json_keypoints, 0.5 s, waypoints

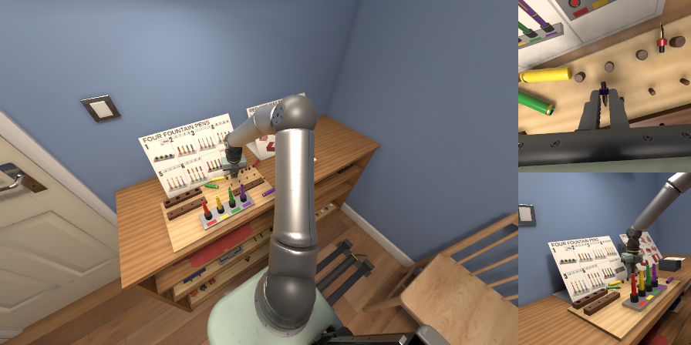R 577 -107 52, 12 4 -99, -27 -96 -7, 11. Base. Camera 1 107 689, 59 -37 -71, -53 -85 0
{"arm": {"points": [562.0, -112.0, 171.3, 581.0, -92.3, 53.5, 572.8, -121.7, 51.2]}, "base": [0.0, 0.0, 0.000]}

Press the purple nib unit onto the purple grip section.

{"arm": {"points": [545.2, -152.6, 200.8, 537.6, -93.1, 96.4, 525.4, -108.0, 90.7]}, "base": [0.0, 0.5, 0.000]}
